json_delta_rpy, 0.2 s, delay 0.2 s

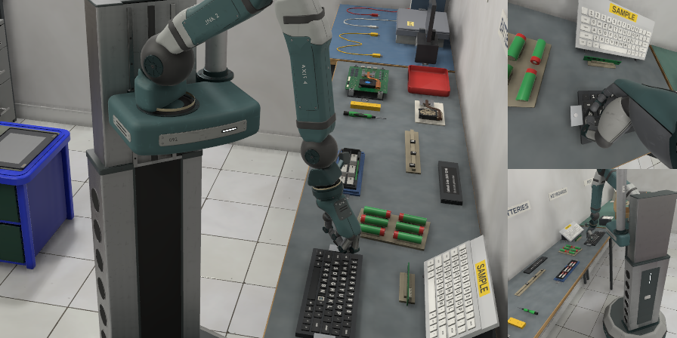R 385 257 36, -37 7 -93, 91 20 -35, 4, tips 18 33 106, 18 59 108, 6 45 65. Base. Camera 1456 -560 922, -77 43 -47, 47 88 4

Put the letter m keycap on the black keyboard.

{"arm": {"position": {"x": 8.5, "y": -9.0, "z": 2.4}, "rotation": {"roll": -2.0, "pitch": 5.7, "yaw": -12.1}, "grip": 0.00}}
